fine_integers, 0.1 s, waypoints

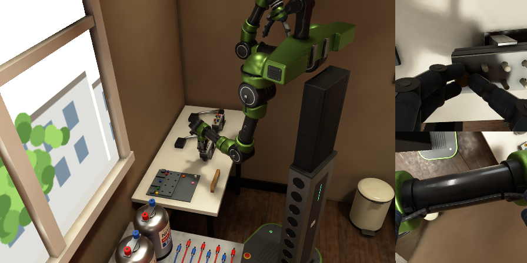R 276 -197 1626, 0 0 -100, 100 0 0, 126, tips 0 -75 146, 12 74 147, -12 74 147. L 524 125 953, -1 4 -100, 31 -95 -4, 4, tips 0 16 145, 12 -5 145, -12 -6 146. Base. Camera -663 1274 2261, 60 -56 -58, -71 -70 -5
27583,-19722,162583,-22196,-22193,34,12610,0,-7484,14559,1151,7361,14675,-1151,7362,14675,52425,12537,95344,-30627,-4908,83,397,0,1566,14457,1151,-466,14534,-1152,-615,14593,0,0,0

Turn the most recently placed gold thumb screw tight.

27505,-19725,162597,-22206,-22192,31,12610,0,-7483,14560,1152,7360,14675,-1152,7360,14675,52667,12535,95343,-30436,6666,-103,0,0,774,14158,1152,-66,14434,-1152,-43,14362,17,-7,-4
